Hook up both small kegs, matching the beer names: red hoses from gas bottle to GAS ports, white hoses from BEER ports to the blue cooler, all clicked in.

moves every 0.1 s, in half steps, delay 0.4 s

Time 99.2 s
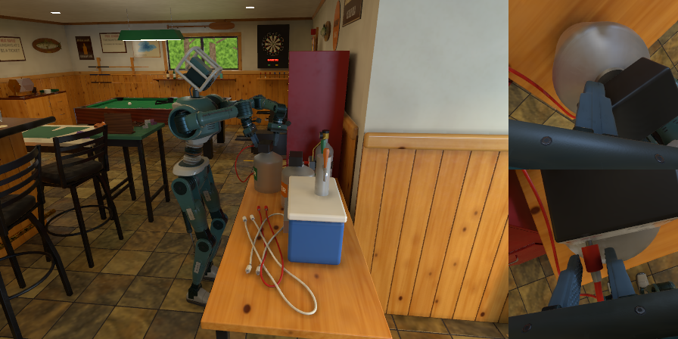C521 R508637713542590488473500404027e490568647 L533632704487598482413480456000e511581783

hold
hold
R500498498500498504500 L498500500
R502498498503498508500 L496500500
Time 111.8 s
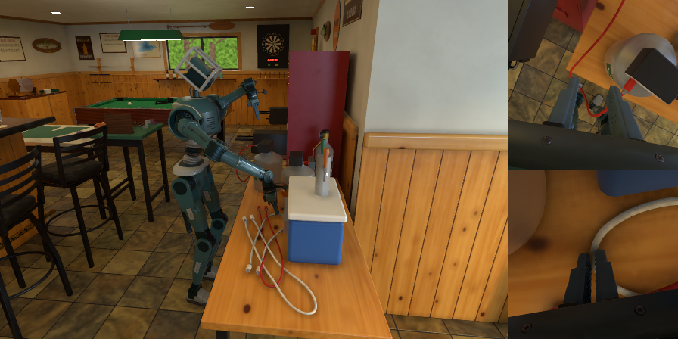C521 R531700614528596499496500400007e460604588 L509598737525597503514500401033e491559809

R498472502
R497440506e490464483
R493420513500498500500e490452481
R486416523500494500500
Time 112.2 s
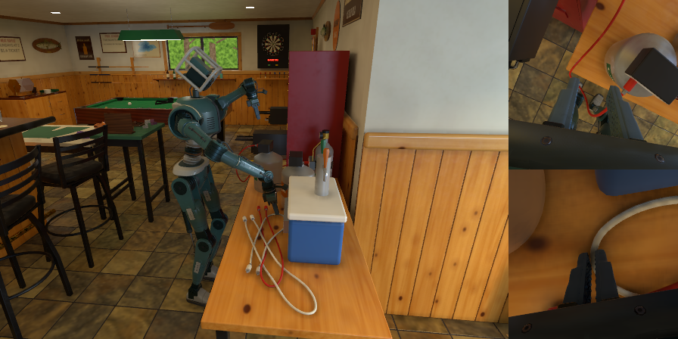C521 R531700614528596499496500400007e460604588 L509598737525597503514500401033e491559809

R484412525500494500500
R484412525500494500500
R486412523
R488410521500496502500
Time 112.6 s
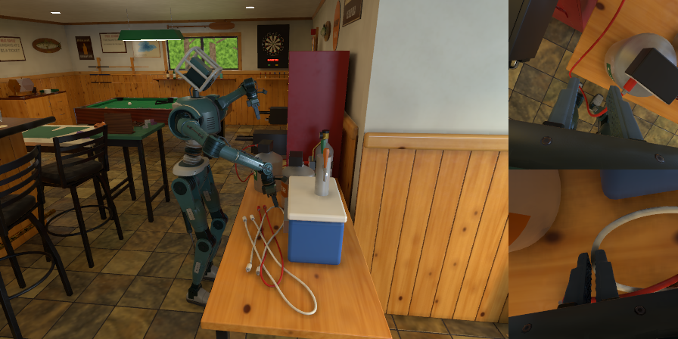C521 R530687616528596499497500400007e458598585 L509598737525597503514500401033e491559809

R491410515500496502500e487458491 Le500500500
R493410511e485458491
R494408505500498500500e483462491
R496408500e483462493
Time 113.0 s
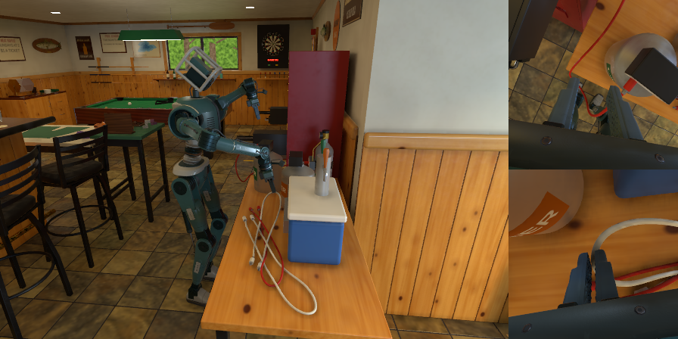C521 R527669621528596500501500400006e454590581 L509598737525597503514500401033e491559809

R498408498
R497410494
R499408494
R500414496
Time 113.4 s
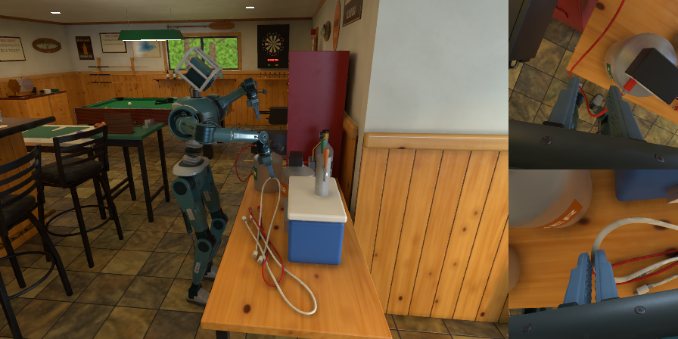C521 R526649623528596501503500400006e451581579 L509598737525597503514500401033e491559809

R500444498
hold
hold
hold
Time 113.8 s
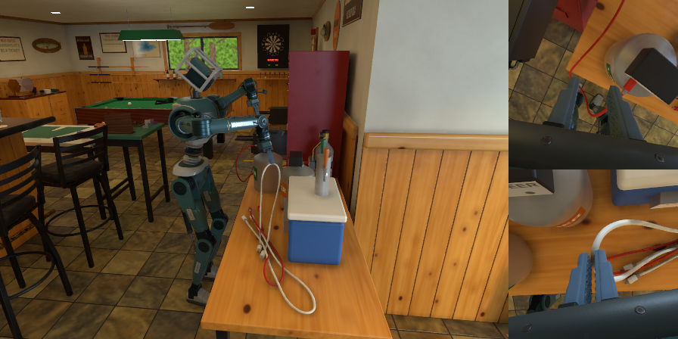C521 R525630621528596501503500400006e448575579 L509598737525597503514500401033e491560809

R500500500
R500494500
R504468496
R509438489
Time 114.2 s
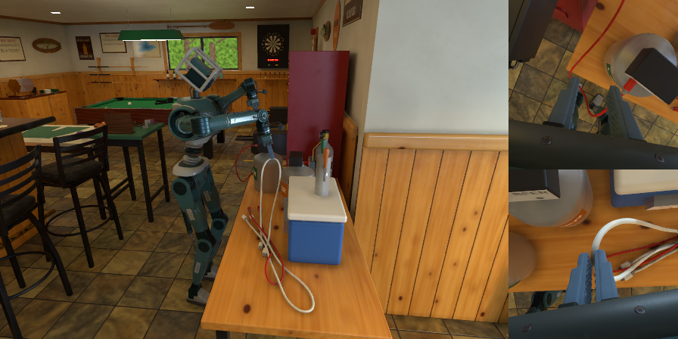C521 R525625621528596501503500400006e448572579 L509598737525597503514500401033e491560809

R511424487e503468508
R511424487
R509424485
R507424483
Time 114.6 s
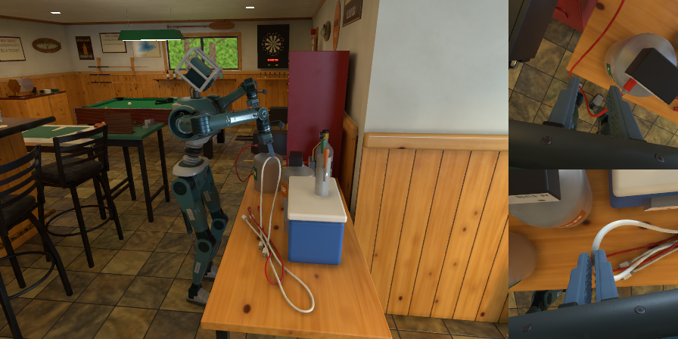C521 R526623621528596501503500400006e448572579 L509598737525597503514500401033e491560809

R504422480
R502424480
R500424476e499470510
R498426474e497468510
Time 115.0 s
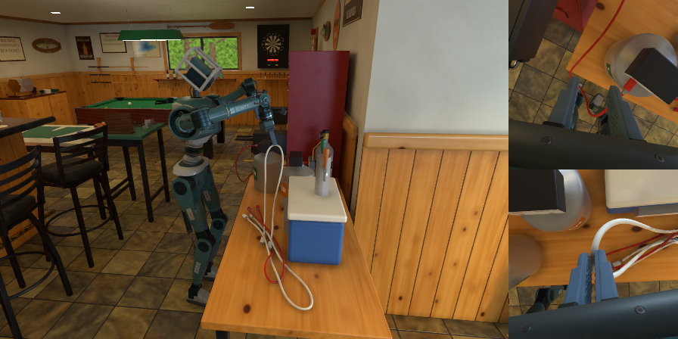C521 R528605617528596501503500400006e448566580 L509598737525597503514500401033e491559809

R494426472
R491428471
R491428471
R491428471
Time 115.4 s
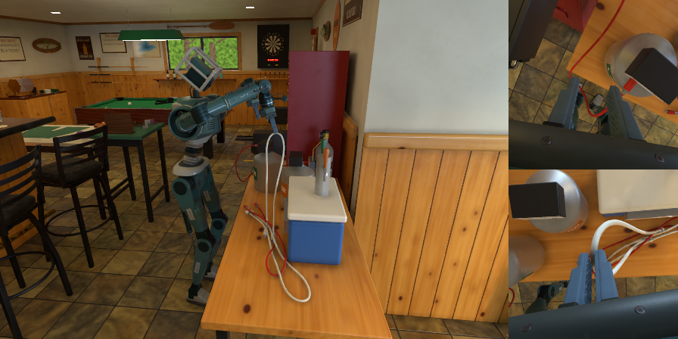C521 R529589612528596501503500400006e448561582 L509598737525597503514500401033e491559809

R491428469
R491434471
R494458482
R497484494
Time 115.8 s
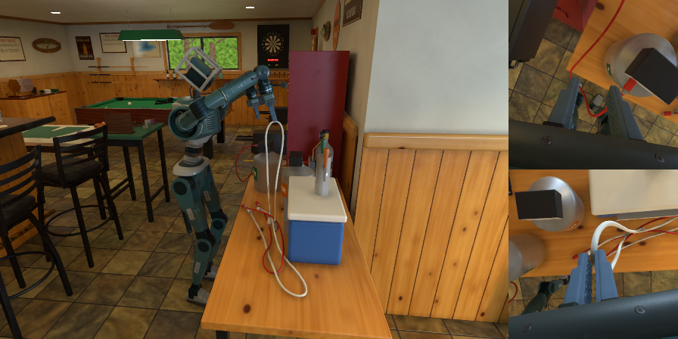C521 R527575607528596501503501400006e448555584 L509598737525597503514500401033e491559809

hold
R500500500500498500500
hold
R500498500500500500500
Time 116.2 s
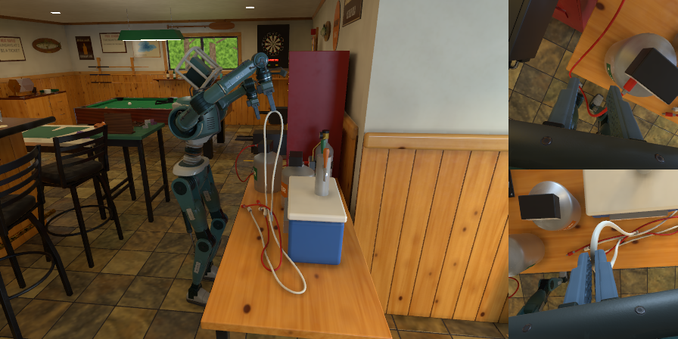C521 R525563601528596501503500400006e449551587 L509598737525597503514500401033e491559809

Re496494502
hold
hold
hold
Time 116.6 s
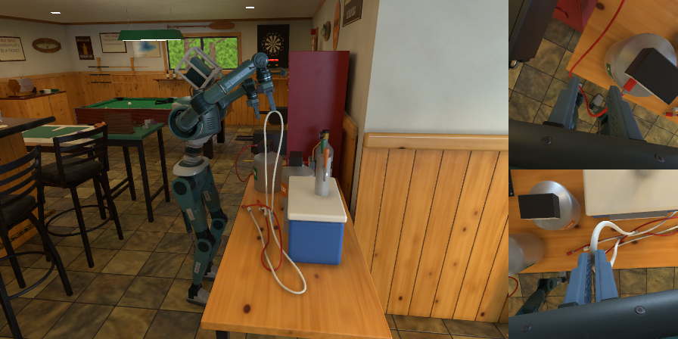C521 R525563601527596501503500400006e449551587 L509598737525597503514500401033e491559809

hold
hold
hold
hold
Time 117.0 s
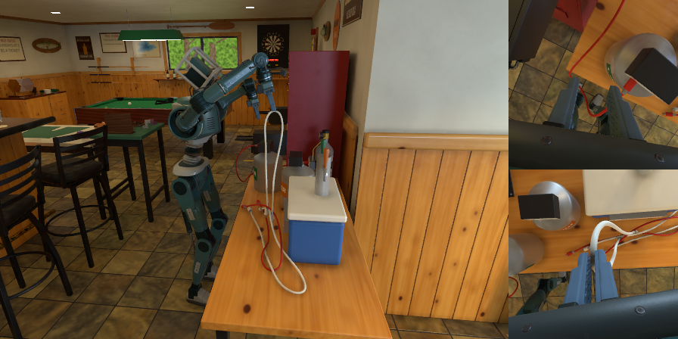C521 R526563601528596501503500400006e448550587 L509598737525597503514500401033e491559809

R500500502
hold
R500498504 B500499500
R499498506 B500498500
R499498506 B500497500
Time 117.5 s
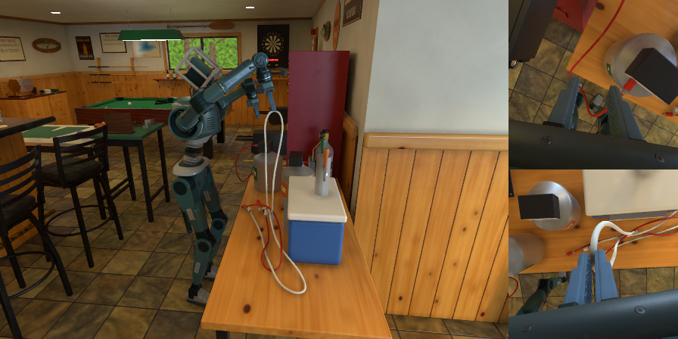C521 R526563601528596501503500400006e448550587 L509598737525597503514500401033e491559809

R499498506 L500500500 B500496501
R501498508 B501496501
R501498510 B501495501
R501498510 B501495500
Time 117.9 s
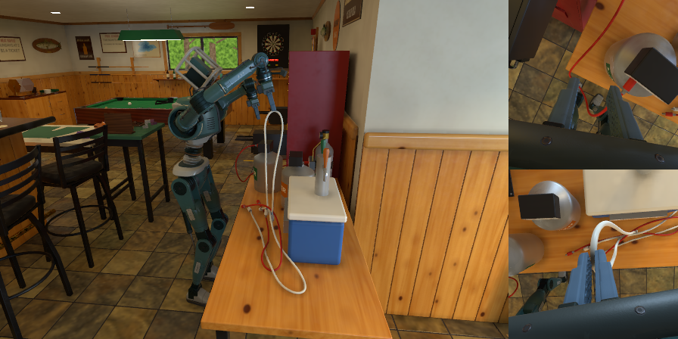C521 R525563601527596501503500400006e448550587 L509598737525597503514500401033e491559808

R499498512 B500494500
R497498512 B500493501
R499498514 B501492501
R501500514 B501492501
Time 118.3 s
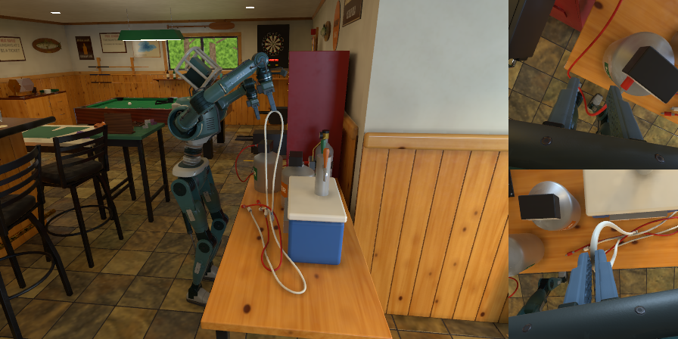C521 R526563601527596501503500400006e449550586 L509598735525597503514500401033e491559807

R501500516500502500500 B501491501
R499498518 B501491501
R498496520 B501490501
R500498520 B501489501
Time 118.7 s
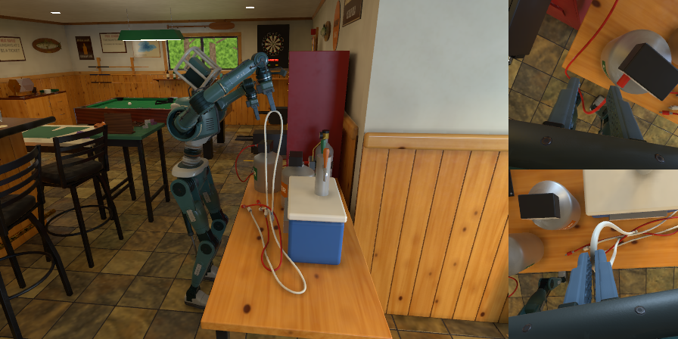C521 R525562601528596501503500400006e449549583 L508598732525597503514500401033e490559804

R502500520 B501489501
R500500520 B501489501
R500498522 B501488502
R500498524 B501487502
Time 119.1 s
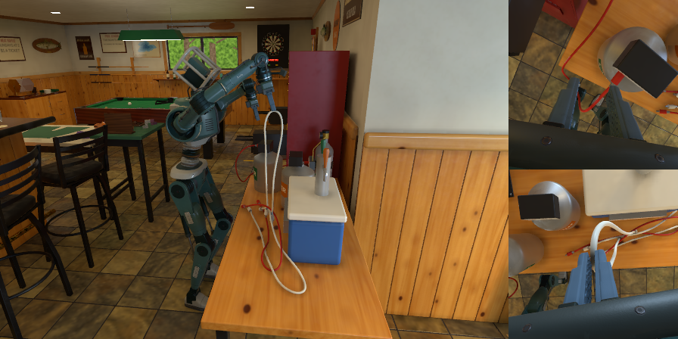C521 R525562601528596501503500400006e450549580 L508598728525597503515500401033e490559801

R500498524 B501486502
R500498524502502500500e503490508 B501486501
R500498526 B501486501
R500498528 B501486502
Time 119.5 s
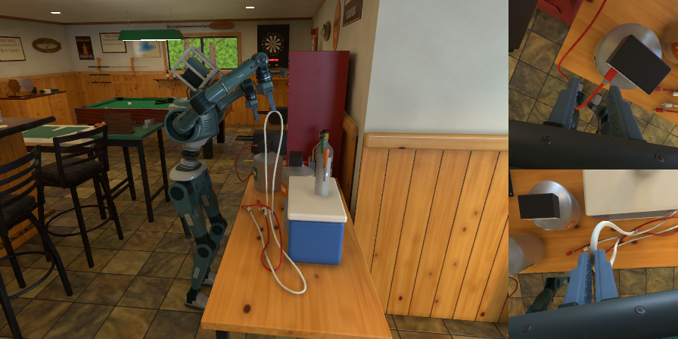C521 R525563601528596501503500400006e451549576 L507598724525597504515500401033e489559796

R500500528 B502485502
R502500528 B502485502
R502500528500502500500 B502484502
R500498530 B501484502
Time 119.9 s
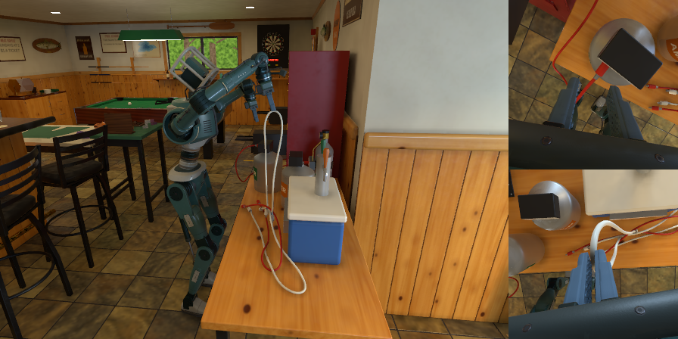C521 R525562601528596501503501400006e451547572 L506598718525597504515500401033e488559790

R498498530 B501483502
R500498530 B501483501
R500498530 B502483502
R502498530 B502483502
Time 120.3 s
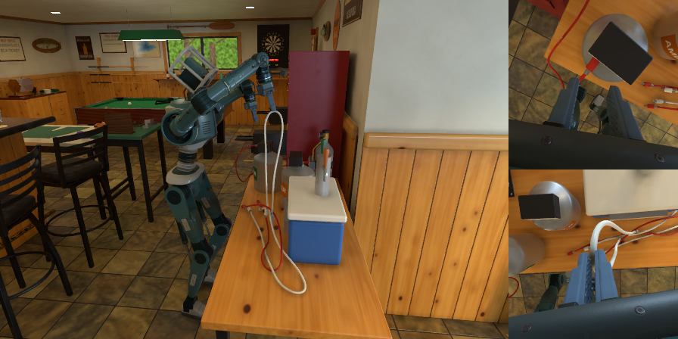C521 R526563601528596501503500400006e453546568 L506598712524597504516500401033e486559784

R500500532500502500500 B502483502
R500500532 B501483502
R500498532e507488516 B501482502
R500498534e507486518 B502482502
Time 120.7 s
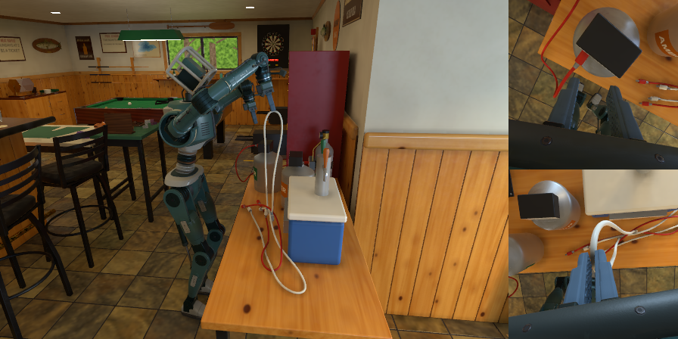C521 R525563601528596501503500400006e455545563 L505598705524597504516500401033e485559778

R500498532 B502482502
R502500532 B502482502
R502498534500502500500 B501482502
R500498532 B501482502
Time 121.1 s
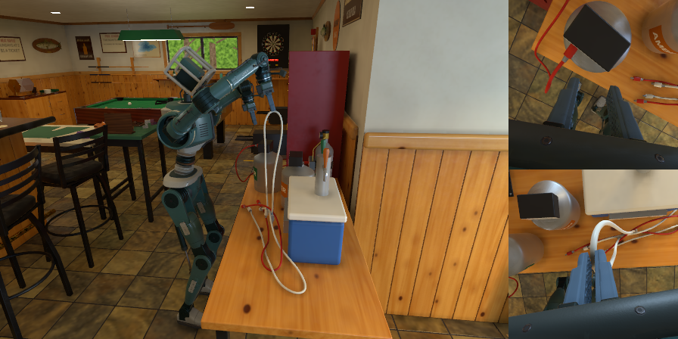C521 R525563601528596501503500400006e457544559 L504598699524597504517500401033e484559771

R500498532 B502482502
R500498532 B502482502
R501500532 B502482502
R501500532500502500500 B501482502
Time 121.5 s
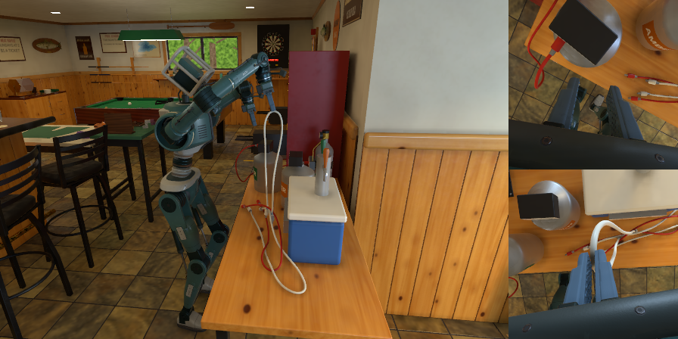C521 R525563601528596501502500400006e459542556 L503598692524597504518500402033e482559764

R499498532 B502483502
R499498532 B502483502
R501498532 B502483502
R501500532e505490522 B501483502
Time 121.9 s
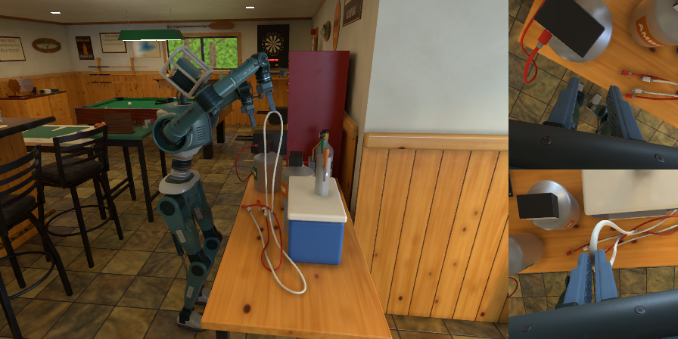C521 R525563601528596501503500400006e461541552 L502598684524597504518500402033e481559756

R499498530 B501483502
R499498530500502500500 B501483502
R501498530 B502483502
R503498528 B502484502
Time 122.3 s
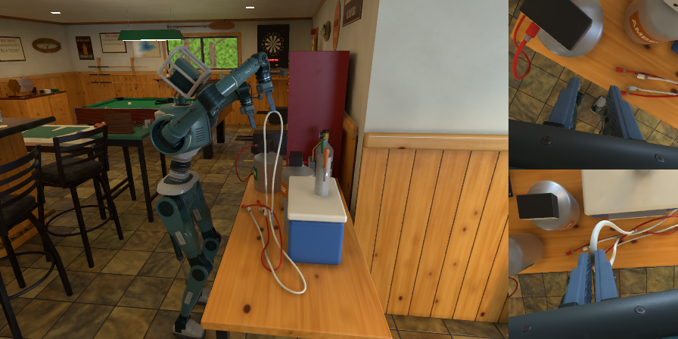C521 R525563601528596501502500400006e463540549 L501598678524597505519500402033e480559749

R501498528 B502484502
R501498528 B501485501
R499498528 B501485501
R501500526500502500500 B501486502
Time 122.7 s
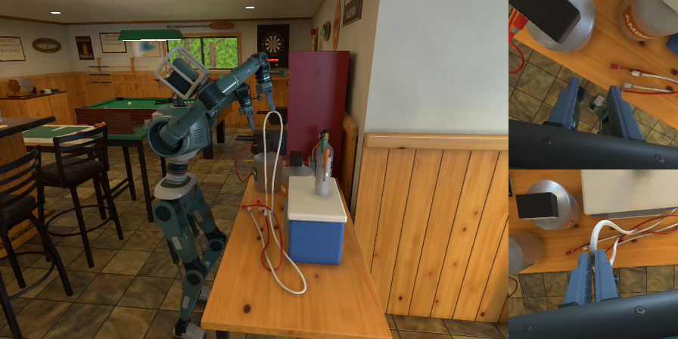C521 R525563601528596501502500400006e465538547 L501598672524597505519500402033e479559743

R501500526 B501486502
R501500524 B501486502
R501498524 B501487501
R500498522 B502487501
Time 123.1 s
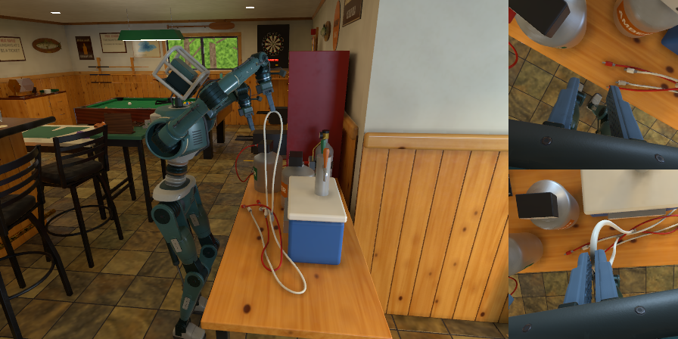C521 R525562600528596501502500400006e466538545 L500598665524597505520500402033e478559736

R500498522 B502488501
R500500522e498492516 B501488502
R500498520500502500500 B500489502
R498498520 B501490501
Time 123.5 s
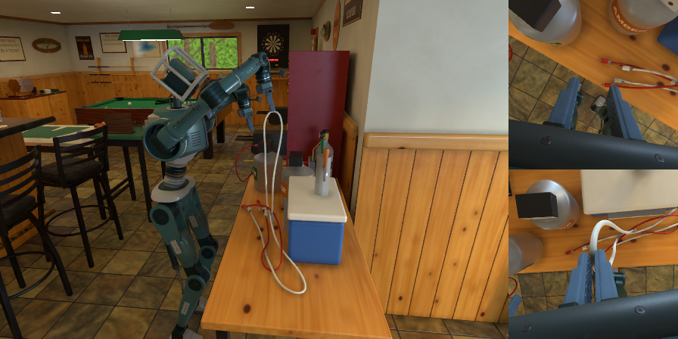C521 R525563600527596501502500400006e468537544 L499598660524597505520500402033e477559731

R498498518 B501490501
R502500518 B501491501
R502498516 B501491501
R498498516 B501492501
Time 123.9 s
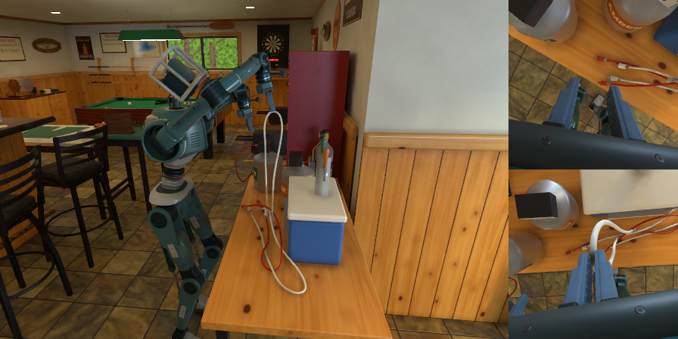C521 R525563600527596500502500400006e468536543 L499598655524597505521500402033e476559726

R498498514 B501492501
R500500512 B500493501
R500498510 B500494500
R500498510 B500495500
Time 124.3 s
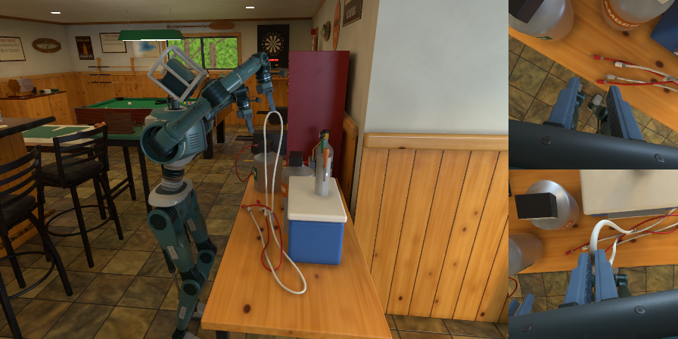C521 R525563600527596500502500400006e469536543 L499598652524597505521500402033e476559722

R500498510 B501496500
R500500508 B501496501
R500500506 B500496501
R500498504
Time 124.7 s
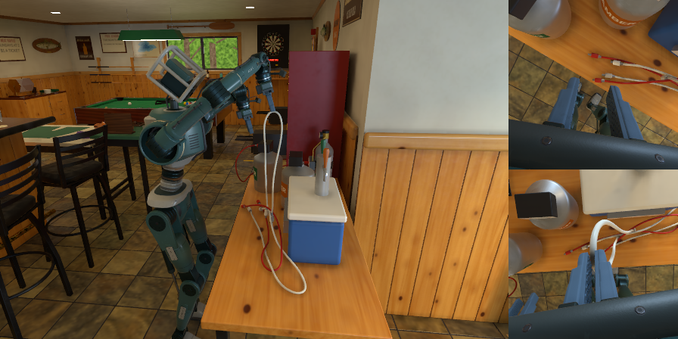C521 R525563600527596500502500400006e469536542 L498598649524597505521500402033e475559720

R498498504 B500498500
hold
hold
R500498500
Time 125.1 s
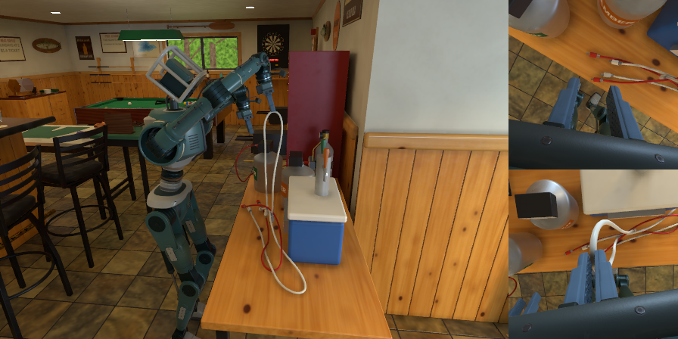C521 R525563600527596500502500400006e470536542 L499598648524597505521500402033e475559718

hold
hold
hold
R490500466500486500500
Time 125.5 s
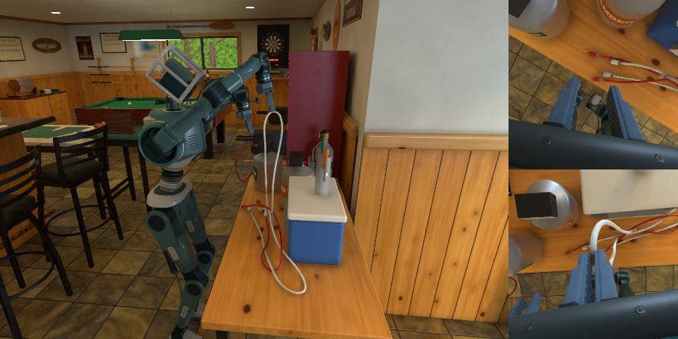C521 R525563600527596501502500400006e470536542 L499598647524597505521500402033e475559717

R477502430500472500500
R473502410502468500500
R473502412500468500500e477518406
R473502416498466500500e473520412
R471502418498466500500e471524418
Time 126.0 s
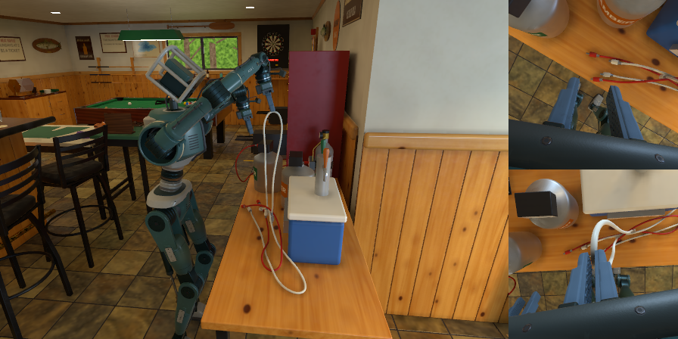C521 R524563598527596501506499400006e469536539 L498598648524597505521500402033e475559717

R471502414500468502500e469528422
R473502412500468502500e467530428
R473502414500468500500e465532434
R473502416498466500500e463534438
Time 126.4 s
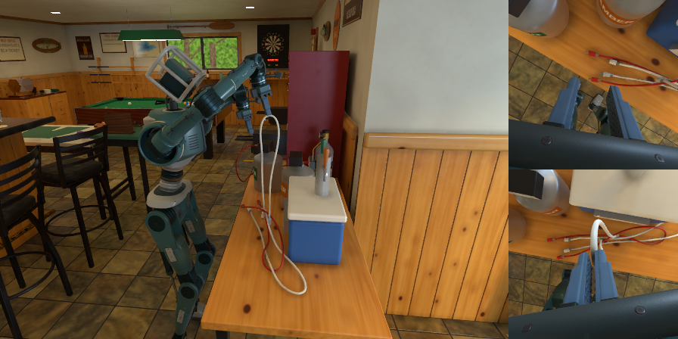C521 R518563580527596508530500405006e465540518 L498598647524597505521500402033e475559717

R473502416498466500500e463532444
R473502414500468500500e461532448
R471502414500468500500e462532454
R473502420500470502500e464528462
